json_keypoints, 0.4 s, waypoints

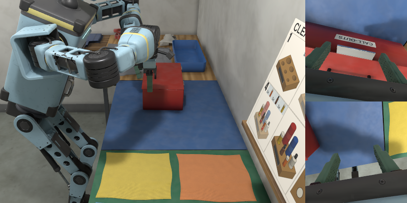R 439 -203 232, 1 -2 -100, 2 -100 2, 70. L 379 157 133, 23 -1 -97, 2 100 0, 100. Base. Camera 460 -1313 769, -1 87 -48, 100 1 0
{"right": {"points": [437.8, -201.0, 352.3, 438.4, -157.8, 231.6, 440.1, -247.9, 233.0]}, "left": {"points": [351.7, 157.8, 250.1, 380.2, 216.5, 132.9, 377.5, 96.7, 133.5]}, "base": [0.0, 0.0, 0.000]}

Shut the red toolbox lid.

{"right": {"points": [437.7, -201.1, 352.1, 438.3, -157.9, 231.4, 440.0, -248.0, 232.9]}, "left": {"points": [341.2, 164.6, 311.5, 360.5, 223.5, 192.6, 359.3, 103.7, 193.4]}}
